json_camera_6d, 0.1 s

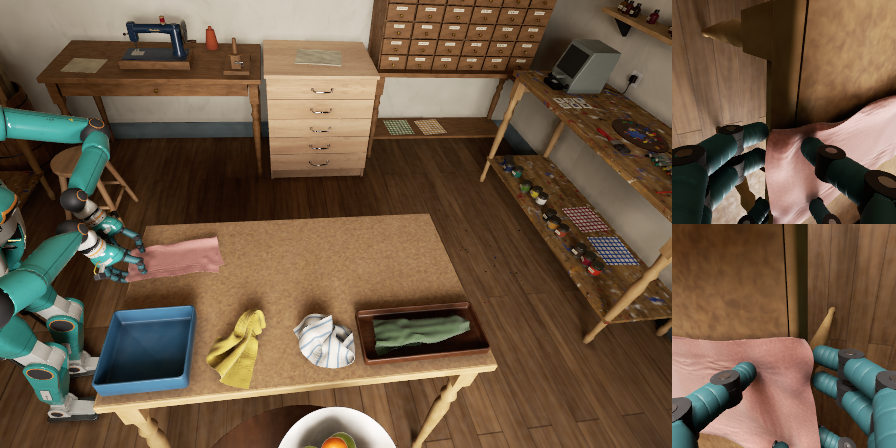R -625 153 1222, 29 55 78, -94 31 13, 44, tips 0 -31 145, 12 30 147, -12 30 147. L -653 90 1286, 48 69 55, 88 -42 -23, 25, tips 0 22 146, 12 -20 147, -12 -20 147. Base. Camera 1000, 7 -72 -69
{"right": {"position": [-0.625, 0.153, 1.222], "rotation": [0.168, 0.776, -0.608, -0.942, 0.308, 0.133], "gripper": 0.044, "thumb": [0.000, -0.031, 0.145], "index": [0.012, 0.030, 0.147], "middle": [-0.012, 0.030, 0.147]}, "left": {"position": [-0.653, 0.090, 1.286], "rotation": [-0.075, -0.591, 0.803, 0.876, -0.425, -0.231], "gripper": 0.025, "thumb": [0.000, 0.022, 0.146], "index": [0.012, -0.020, 0.147], "middle": [-0.012, -0.020, 0.147]}, "base": [0.000, 0.000, 0.000]}

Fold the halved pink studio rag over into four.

{"right": {"position": [-0.626, 0.155, 1.224], "rotation": [0.163, 0.777, -0.608, -0.953, 0.283, 0.106], "gripper": 0.040, "thumb": [0.000, -0.029, 0.145], "index": [0.012, 0.028, 0.147], "middle": [-0.012, 0.028, 0.147]}, "left": {"position": [-0.653, 0.092, 1.287], "rotation": [-0.075, -0.591, 0.803, 0.879, -0.419, -0.226], "gripper": 0.011, "thumb": [0.000, 0.016, 0.144], "index": [0.012, -0.021, 0.146], "middle": [-0.012, -0.021, 0.146]}, "base": [0.000, 0.000, 0.000]}
